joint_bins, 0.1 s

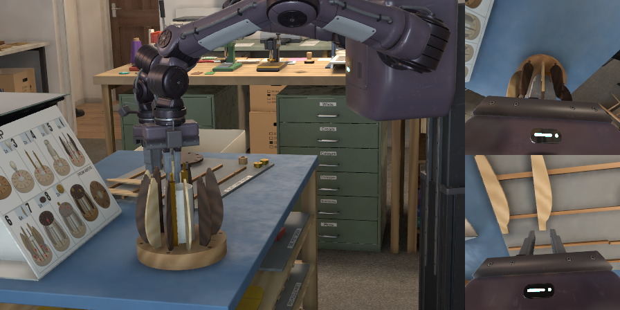R joints 99 32 -122 66 -68 17 -21, 597 -284 66, 0 -1 -100, -56 -83 0, 31. L joints 113 17 -127 78 -65 27 -113, 574 128 143, 1 0 -100, -99 -13 -1, 4. Torso joints 772. Base. Camera 668 1697 574, -14 -96 -24, -99 15 -4

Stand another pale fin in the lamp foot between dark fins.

128 128 128 128 128 128 128 71 127 128 128 127 128 128 128 0 128 128 128 128
